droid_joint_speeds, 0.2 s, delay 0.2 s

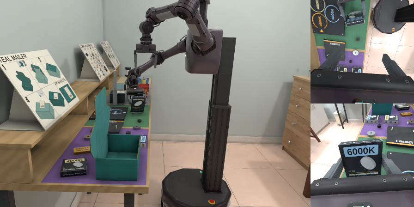R joints 61 26 -90 79 -35 31 37, 448 105 88, -23 87 -44, 97 26 0, 88. L joints 143 46 -121 121 -80 35 -112, 401 200 333, 0 -1 -100, -100 0 0, 102. Torso joints 810. Base. Camera 370 1581 504, -2 -96 -28, -100 1 3

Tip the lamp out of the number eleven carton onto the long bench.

[0.05, -0.02, -0.02, 0.06, -0.06, -0.15, 0.05, 0.24, 0.00, 0.00, 0.01, 0.00, 0.00, 0.00, 0.01, 0.08, 0.000, 0.000, 0.000, 0.00]
